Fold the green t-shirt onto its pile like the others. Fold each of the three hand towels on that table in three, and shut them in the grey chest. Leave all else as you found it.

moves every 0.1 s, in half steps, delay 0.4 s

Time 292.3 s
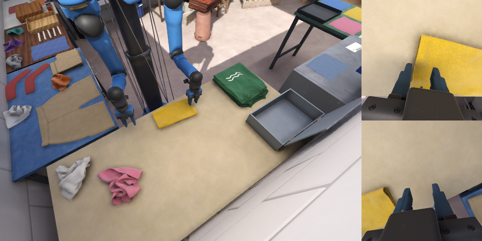C558 R413709376505598480403500478041e388682458 L508729429492600496412491453038e482683504

L496500496500508500500
L491500493500514500500
L487502487500522502500
L483502483500530502503
L481500481500532502500
L481500481500532504500
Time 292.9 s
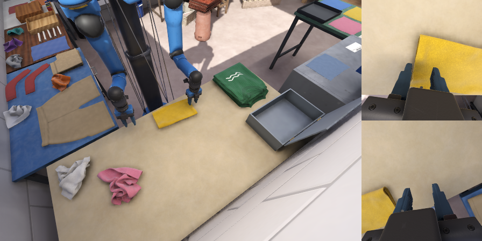C558 R413709376505598480403500478041e388682458 L507729428492600497410491457038e482683503

L481502481500532504500
L483502483500532502500
L483502483502532502500
L483500481500532502500
L481500481500532502500
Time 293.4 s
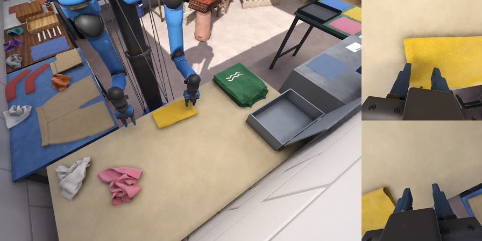C558 R413709376505598480403500478041e388682458 L503729424489599499402490481041e484684499

L481500483500532502503
L483502483500532502500
L483502483500532504504
L483500481502532504500
L483500481502532502500
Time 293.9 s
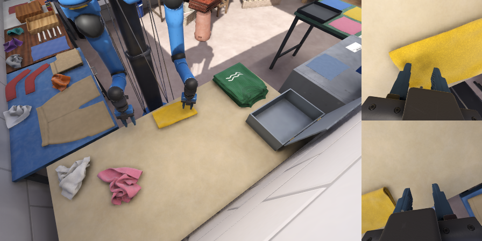C558 R413709376505598480403500478041e388682458 L498730419488599504401488511041e485684494

L481502481500532502500
L483502483500532502500
L483500481500534502500
L483500481500534502503
L483500483500532502500
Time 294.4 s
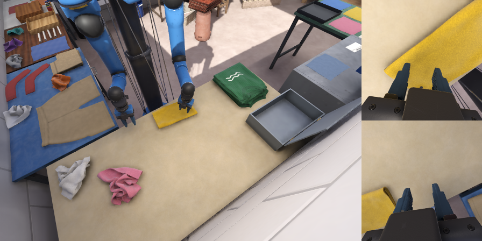C558 R413709376505598480403500478041e388682458 L492730414488599509411485544045e486683486

L483502483500530504500
L483502481500532504500
L483500481500532502504
L483500483500532502500
L483500481500532502500
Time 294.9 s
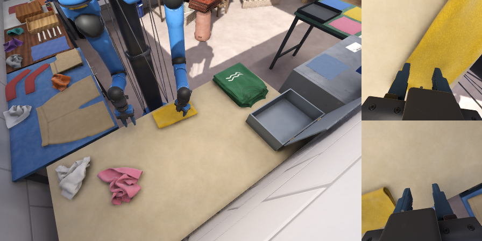C558 R413709376505598480403500478041e388682458 L488731409489599513430483569045e486682479

L487502485500526502500
L489500489500518502500
hold
L500500500500502500500
hold
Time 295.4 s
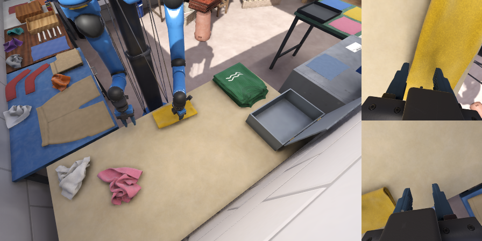C558 R413709376505598480403500478041e388682458 L483731404491598517452481586049e485681474

hold
L498516502498500498500
L494534504
L492540505498502498500
L492536505496502498500
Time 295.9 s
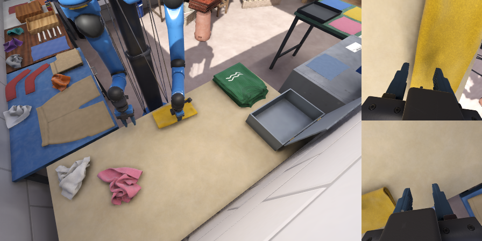C558 R413709376505598480403500478041e388682458 L482731403492598518459481589049e485680472

L496526504
L500516502
L500514498
L500516498
L500516500
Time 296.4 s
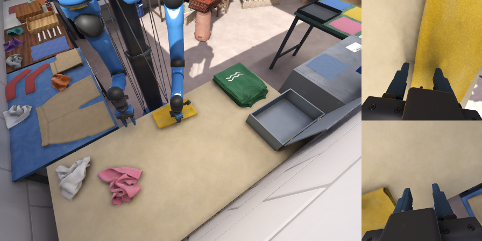C558 R413709376505598480403500478041e388682458 L480741404494599515460483590049e485681475

L500516500
L500514500
L500510500
hold
hold
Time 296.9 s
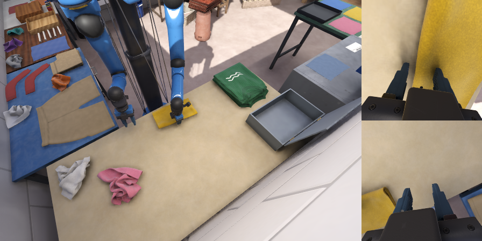C558 R413709376505598480403500478041e388682458 L481745404494599515460483590049e485681475

L498502502500500502491
L498502504502500502483
L497502508504500502500
L497502510506500502475
L497502510510500503500
L497502508510500505490
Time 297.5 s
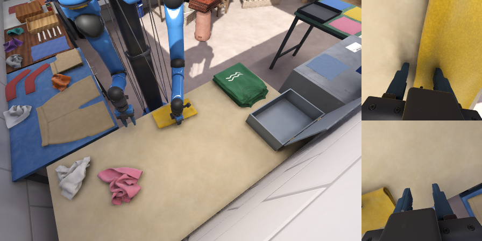C558 R413709376505598480403500477041e388682458 L480746404493599516460483590049e485681474

L497504508513500507490
L497504510517500507490
L497502510519500507491
L497502510519500509500
L497502508512500505500
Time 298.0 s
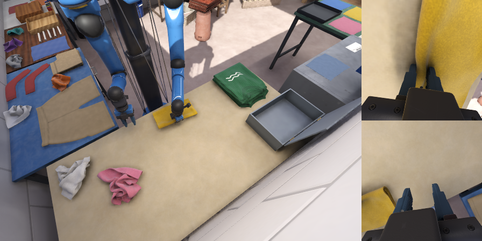C558 R413709376505598480403500478041e388682458 L480746406490597522461476589023e485680472

L498502504
L500502502502500500494
L500502502
hold
hold
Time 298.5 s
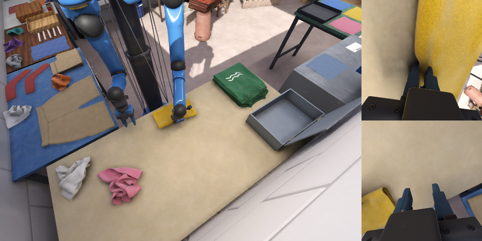C558 R413709376505598480403500478041e388682458 L479746407484592536462461584013e486678465

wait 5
L498492502496500498500
L500478500492500497500
L500462498486500495500
L502448496481500491500
L503444492479500490500
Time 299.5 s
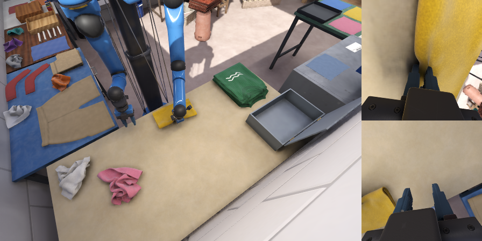C558 R413709376505598480403500478041e388682458 L479745407485592535462461584012e486678466

L507444487479502492500
L509444483479502492500
L511446481479500490500
L513446481479500490500
L513446483479500492500
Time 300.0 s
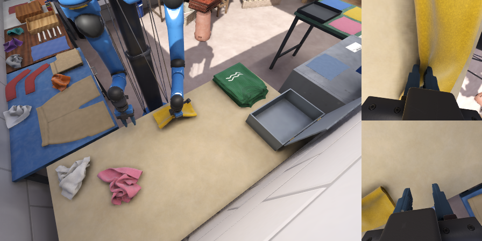C558 R413709376505598480403500478041e388682458 L480732405492598519460480590012e485681474

L513446481479500492500
L514446479479500490500
L516446477479500490500
L518450477479500492500
L517458481483500493500
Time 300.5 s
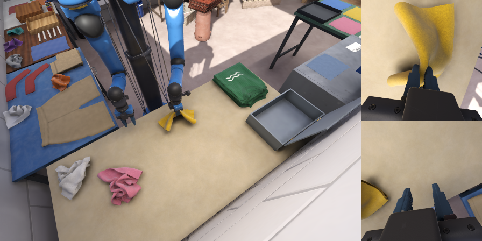C558 R413709376505598480403500477041e388682458 L483718401499600500460499591012e484682477

L511470485490500495500
L507484491494500496500
hold
hold
hold
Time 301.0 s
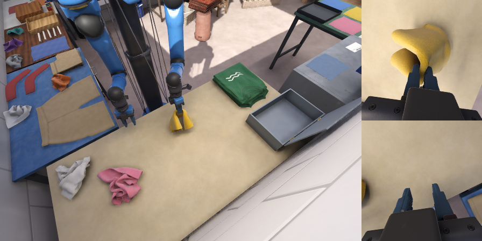C558 R413709376505598480403500478041e388682458 L487705395508598482460519590012e484682477

hold
hold
hold
hold
hold
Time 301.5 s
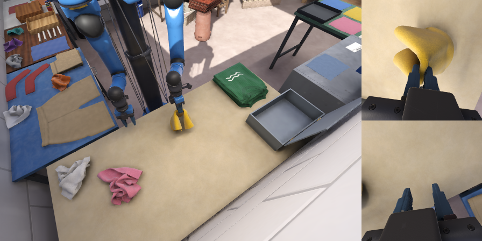C558 R413709376505598480403500478041e388682458 L488704394508598481461521590012e484682477

hold
hold
hold
hold
hold
